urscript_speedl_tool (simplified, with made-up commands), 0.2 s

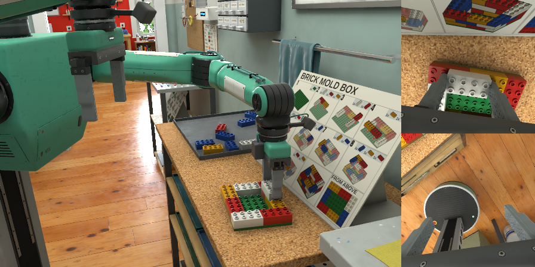R -167 145 584, 0 100 0, -18 0 -98, 110. L 149 404 751, 0 100 -1, 12 -1 -99, 62. Base. Camera 451, -2 33 94, 100 5 0

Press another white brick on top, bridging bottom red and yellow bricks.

right: speedl(in_tool([0.000, 0.000, 0.000, 0.00, 0.00, 0.00]), a=5)
right: rq_move(0)
left: speedl(in_tool([0.002, -0.002, 0.000, 0.00, 0.00, 0.00]), a=5)
left: rq_move(69)
set_base([0.000, 0.000, 0.00])
